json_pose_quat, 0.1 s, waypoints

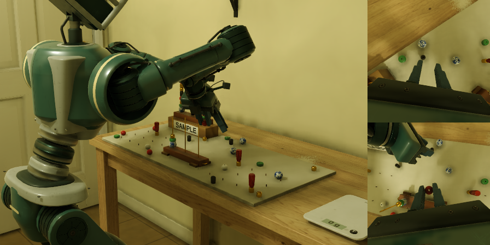R 491 -23 138, 47 19 -86, 40 -92 1, 20. L 623 19 83, 33 -37 -87, -74 -67 0, 31. Base. Camera -619 -1265 590, 61 75 -26, 77 -63 -1
{"right": {"position": [0.491, -0.023, 0.138], "rotation": [0.048, -0.944, -0.200, -0.258], "gripper": 0.020}, "left": {"position": [0.623, 0.019, 0.083], "rotation": [0.105, 0.884, -0.390, 0.234], "gripper": 0.031}, "base": [0.000, 0.000, 0.000]}

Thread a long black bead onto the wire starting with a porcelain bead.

{"right": {"position": [0.456, 0.014, 0.156], "rotation": [0.045, -0.950, -0.177, -0.255], "gripper": 0.016}, "left": {"position": [0.639, 0.015, 0.075], "rotation": [0.104, 0.879, -0.403, 0.233]}}
